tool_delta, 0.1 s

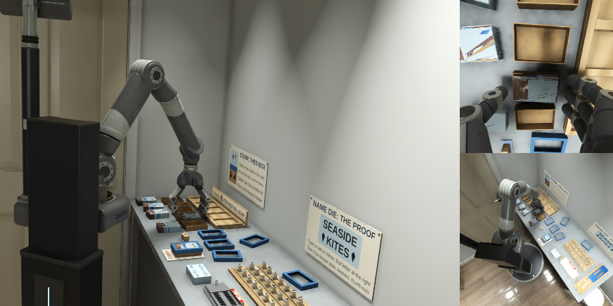R -136 603 1837, 1 100 1, 93 -1 37, 103, tips 0 -64 176, 30 62 179, 0 62 178, -30 62 178. Base. Camera 658, 1 18 98, 100 -7 0

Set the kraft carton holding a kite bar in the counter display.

R499500510500500500501t500500500i500500500m500500500r500500500 B500500500
